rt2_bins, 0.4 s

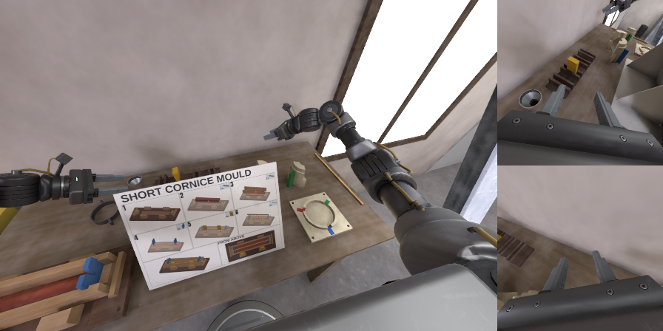R 758 -268 148, 60 51 -62, 66 -75 1, 46. L 580 319 155, 36 -77 -53, -90 -43 0, 54. Base. Camera 130 -18 590, 70 -16 -69, -23 -97 0

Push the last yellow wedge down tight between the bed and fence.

0 128 128 128 128 128 128 148 177 72 122 127 128 73 129 128 128 128
